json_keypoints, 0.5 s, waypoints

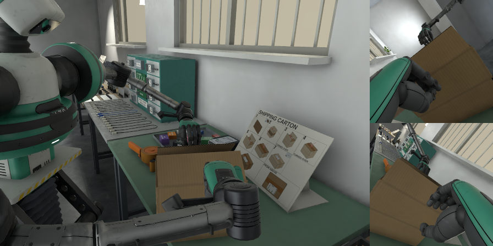R 499 -44 242, -11 55 -83, -16 81 56, 36, tips 15 20 124, 21 70 125, 4 73 125, -12 78 122, -28 90 109. L 387 312 187, 18 -56 -81, -26 77 -58, 0, tips 14 -46 119, 26 -49 126, 4 -49 125, -12 -51 122, -28 -53 109. Base. Camera 519 -542 574, -15 94 -31, 99 16 1
{"right": {"points": [512.8, -109.7, 341.2, 503.8, -66.3, 226.2, 494.6, -20.8, 257.8], "thumb": [15.2, 20.4, 124.1], "index": [20.6, 69.9, 125.1], "middle": [4.1, 73.3, 125.0], "ring": [-12.3, 78.1, 121.8], "little": [-27.7, 90.3, 108.9]}, "left": {"points": [366.2, 378.7, 284.6, 384.7, 319.8, 181.3, 389.9, 304.4, 192.9], "thumb": [14.2, -46.1, 118.5], "index": [25.5, -49.5, 125.5], "middle": [4.0, -48.8, 124.5], "ring": [-12.2, -51.1, 121.8], "little": [-27.8, -52.9, 109.2]}, "base": [0.0, 0.0, 0.000]}

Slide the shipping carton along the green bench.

{"right": {"points": [509.5, -52.2, 243.1, 495.2, -4.7, 131.7, 483.8, 29.4, 156.2], "thumb": [15.3, 25.9, 124.1], "index": [20.6, 62.0, 125.1], "middle": [4.1, 65.4, 125.0], "ring": [-12.3, 68.3, 121.8], "little": [-27.7, 90.4, 109.0]}, "left": {"points": [379.5, 340.3, 225.5, 398.3, 281.8, 121.9, 403.5, 266.3, 133.6], "thumb": [8.9, -42.0, 119.3], "index": [25.2, -49.5, 125.5], "middle": [4.1, -49.4, 124.6], "ring": [-12.2, -51.2, 121.9], "little": [-27.8, -53.5, 109.2]}, "base": [-0.1, -0.1, 0.000]}
